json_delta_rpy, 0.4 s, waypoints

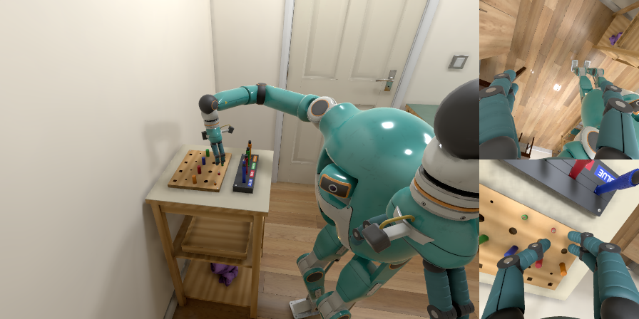R 431 -360 954, -8 9 -99, -10 99 10, 26, tips 0 -22 145, 12 21 147, -12 21 147. L 318 371 1203, 0 0 -100, 0 -100 0, 126, tips 0 75 145, 12 -74 147, -12 -74 147. Base. Camera 562 499 1525, -21 -81 -55, -97 26 -1

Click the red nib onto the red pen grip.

{"right": {"position": {"x": 5.8, "y": -6.3, "z": -39.7}, "rotation": {"roll": -0.2, "pitch": -0.4, "yaw": 0.0}, "thumb": {"thumb_x": 0.0, "thumb_y": -0.1, "thumb_z": 0.0}, "index": {"index_x": 0.0, "index_y": 1.1, "index_z": -0.1}, "middle": {"middle_x": 0.0, "middle_y": -0.6, "middle_z": -0.9}}, "left": {"position": {"x": 0.2, "y": 0.1, "z": -0.1}}, "base": {"forward": -0.1, "left": -0.1, "turn_left": 0.0}}
